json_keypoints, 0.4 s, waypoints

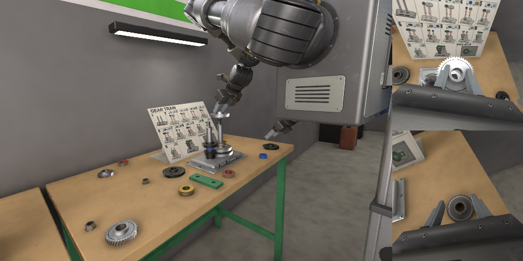R 455 -319 71, 71 0 -71, 0 -100 0, 62. L 533 -9 244, 70 -8 -71, -11 -99 0, 36. Base. Camera -150 630 358, 79 -57 -22, -60 -80 -6
{"right": {"points": [370.5, -318.5, 156.0, 455.5, -277.8, 71.1, 455.4, -359.8, 71.4]}, "left": {"points": [448.6, 1.2, 329.0, 529.4, -36.6, 244.0, 535.9, 19.5, 243.9]}, "base": [0.0, 0.0, 0.000]}

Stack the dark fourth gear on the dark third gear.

{"right": {"points": [369.7, -317.8, 117.8, 454.7, -282.7, 33.0, 454.7, -353.6, 33.2]}, "left": {"points": [447.4, 1.6, 278.4, 530.5, -18.2, 193.6, 532.8, 1.7, 193.5]}, "base": [0.1, 0.1, 0.000]}
